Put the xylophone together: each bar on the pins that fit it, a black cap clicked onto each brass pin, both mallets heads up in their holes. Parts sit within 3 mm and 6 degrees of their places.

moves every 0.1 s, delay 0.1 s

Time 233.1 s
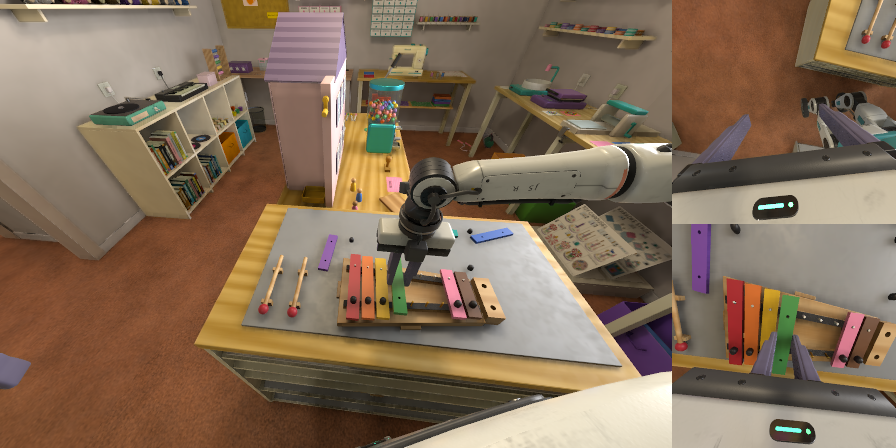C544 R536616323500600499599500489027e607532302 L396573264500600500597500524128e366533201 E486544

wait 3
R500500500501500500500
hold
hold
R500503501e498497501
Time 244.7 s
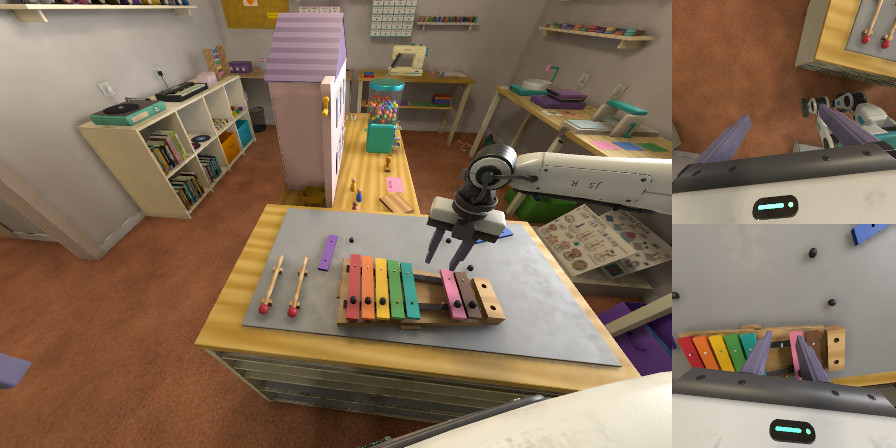C544 R567616337500600500590500456045e621534288 L396573264500600500597500524128e366534201 E486544

R542501527500517499500
R542500527500517499500
R542500526501517500500
R542500527501517500500
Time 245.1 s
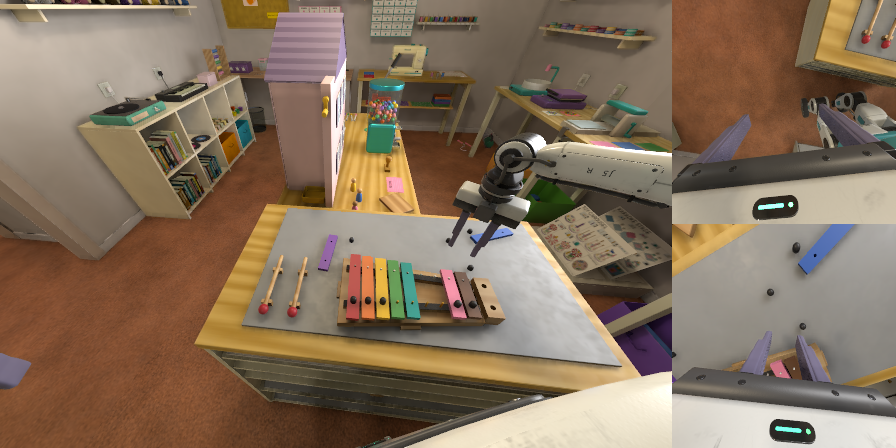C544 R586616349500600499575500434045e623534285 L396573264500600500597500524128e366533201 E486544

R542500527500518499500
R542500527500517499500
R542500527501517499500
R541502527501517499500e486499516
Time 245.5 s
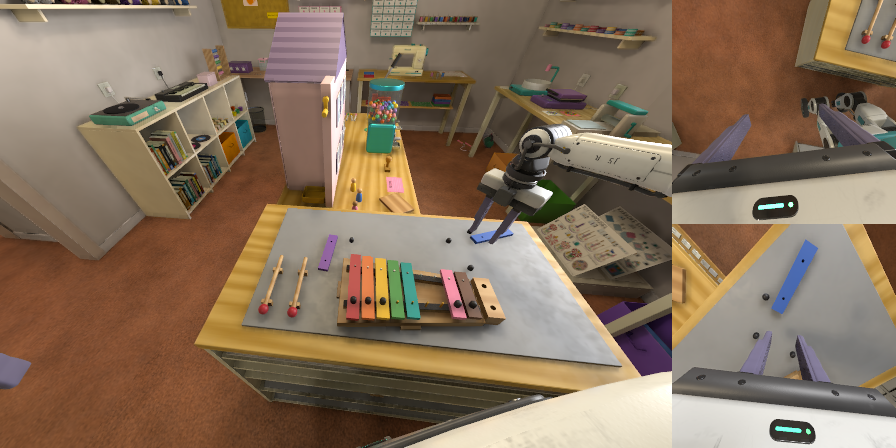C544 R606616360499600499555500416045e621535288 L396573264500600500597500524128e366533201 E486544

R539505526501517499500
R534510524501516499500
R528516518500514499500
R517518511501510499500
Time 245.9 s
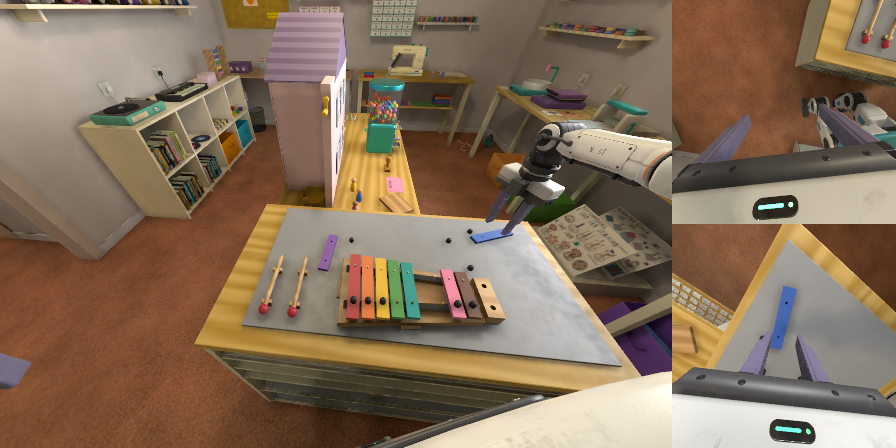C544 R622619371499600499532500405045e613537297 L396573264500600500597500524128e366533201 E486544

R508516506501505499500
R503509503
hold
hold
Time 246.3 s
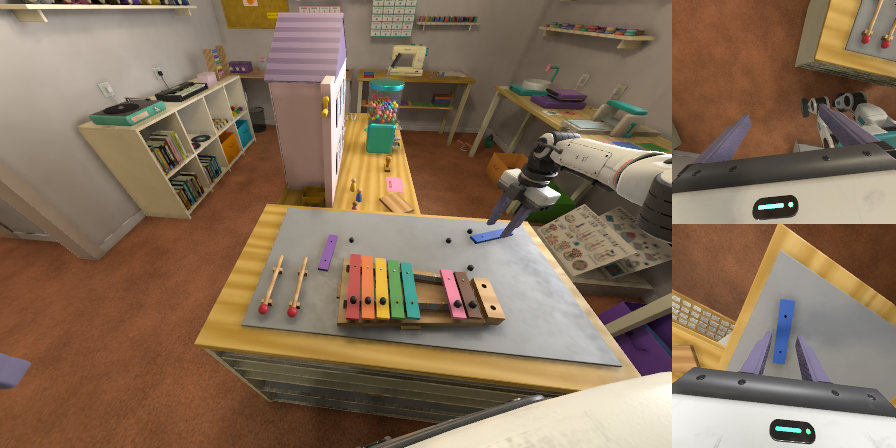C544 R625625373500600500525500403045e607542302 L396573264500600500597500524128e366533201 E486544

hold
R500506501
R499513502
R498515502
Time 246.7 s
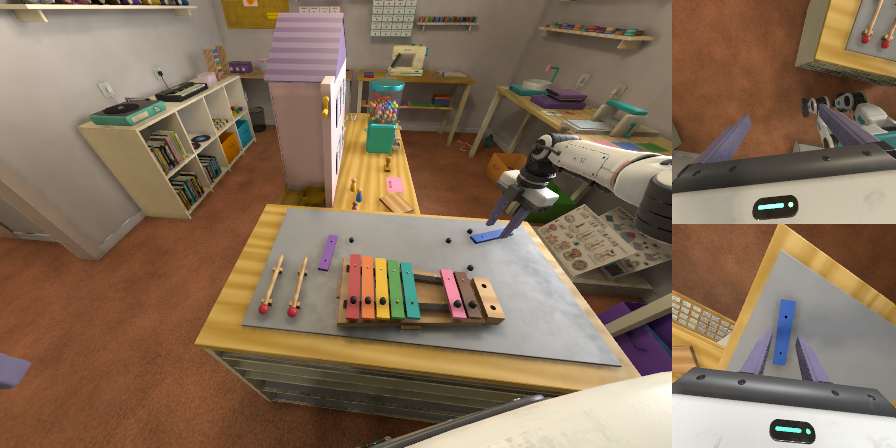C544 R625626373500600500525500403045e607542302 L396573264500600500597500524128e366533201 E486544

R499513501
R500508500
R501503500
hold
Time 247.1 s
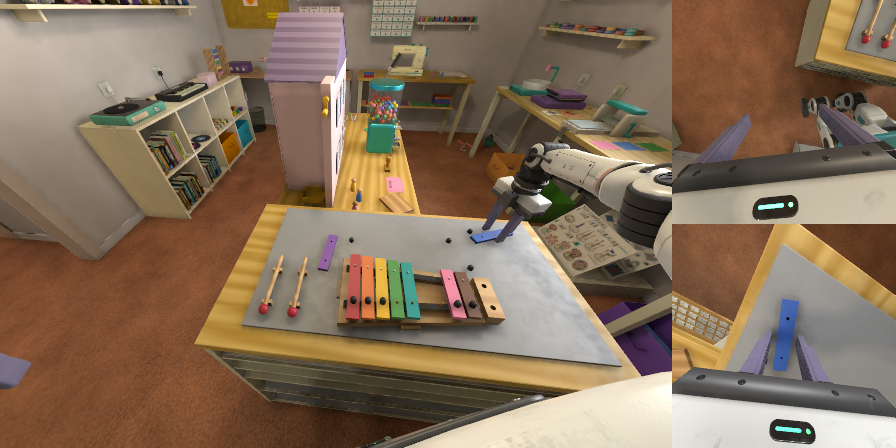C544 R625631374500600500525500403045e605545304 L396573264500600500597500524128e366533201 E486544

R500500500500500500460
R500500500500500500460
R500500500500500500460
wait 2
R500500500500500500473
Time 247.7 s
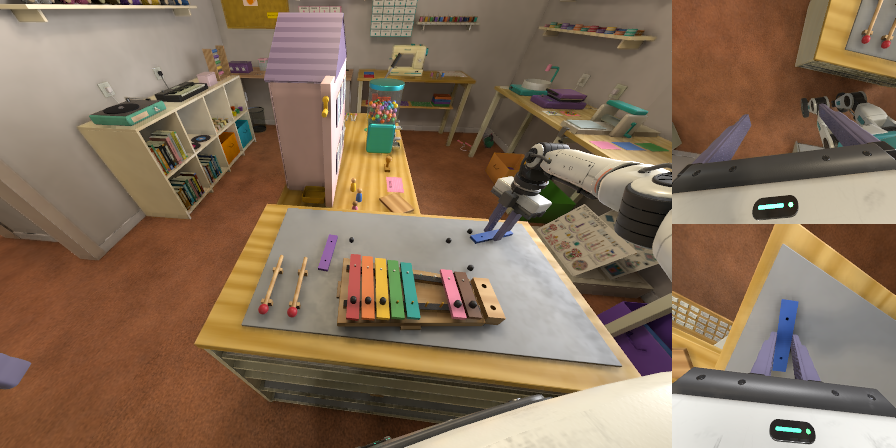C544 R625631374500600500525500403027e605546304 L396573264500600500597500524128e366533201 E486544

hold
hold
R500493500
R498484499500499500500
R492476494500494500500
